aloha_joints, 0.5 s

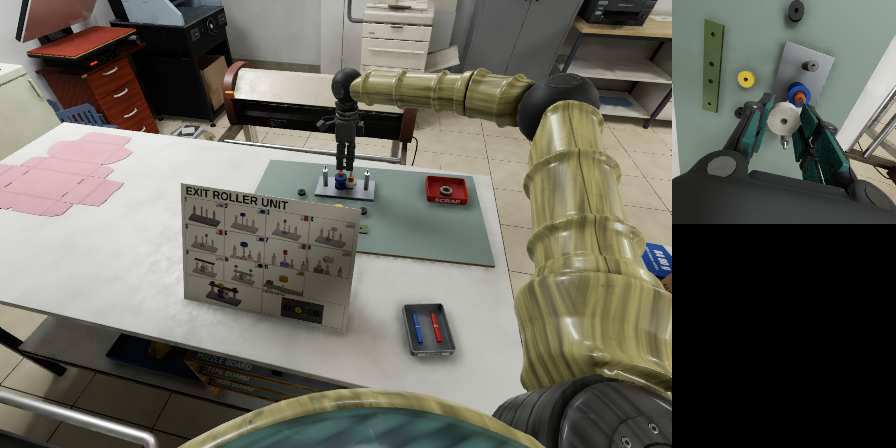R joints 99 48 69 76 100 78 -31, 879 -406 146, -1 1 -100, 85 -53 -1, 36. Torso joints 818. Base. Head -24 46. Camera 124 -35 728, 64 -28 -72, -41 -91 0
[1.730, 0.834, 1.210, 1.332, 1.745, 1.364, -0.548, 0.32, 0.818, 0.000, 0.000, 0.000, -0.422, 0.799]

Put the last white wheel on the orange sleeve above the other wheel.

[1.695, 0.837, 1.217, 1.279, 1.730, 1.347, -0.598, 0.00, 0.817, 0.000, 0.000, 0.000, -0.420, 0.798]
